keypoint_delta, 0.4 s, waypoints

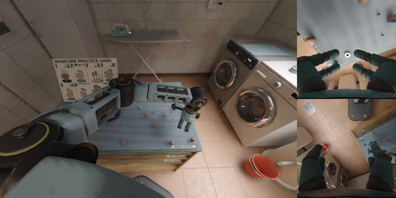R 345 176 53, 0 100 0, -88 0 48, 112, tips 19 -66 131, 19 66 131, -19 66 131, -19 -66 131. L 198 558 301, -1 100 -1, 45 2 89, 27, tips 19 22 109, 19 -22 109, -19 -22 109, -19 22 109. Base. Head 29 49. Camera 631, 0 75 66, 100 0 0

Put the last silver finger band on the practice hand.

R499500500 L511567496502499499505501508t500500500i500500500m500500500r500500500 B500500500
